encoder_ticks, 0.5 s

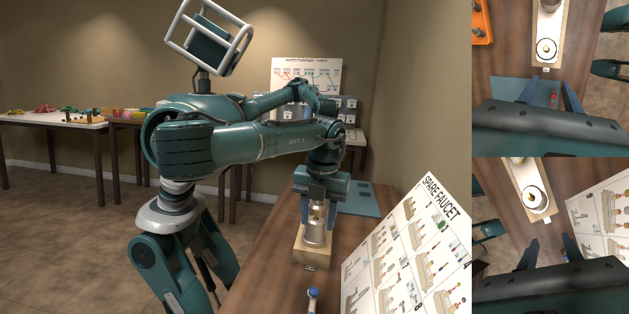R joints 110 61 -103 118 105 -82 -26, 395 -222 142, 1 16 -99, 99 -15 -2, 46. L joints 117 46 -110 121 109 -72 -29, 377 134 147, 0 -16 -99, -99 14 -3, 46. Torso joints 359. Base. Camera 410 -904 458, -28 92 -26, 95 30 3
3300,2743,872,3390,3245,1118,1752,46,3384,2574,796,3421,3292,1224,1719,46,359,0,0,2048

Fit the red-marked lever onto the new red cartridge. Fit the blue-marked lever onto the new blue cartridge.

3208,2915,861,3295,3242,1155,1389,46,3343,2803,725,3481,3227,1271,1642,46,358,0,0,2048
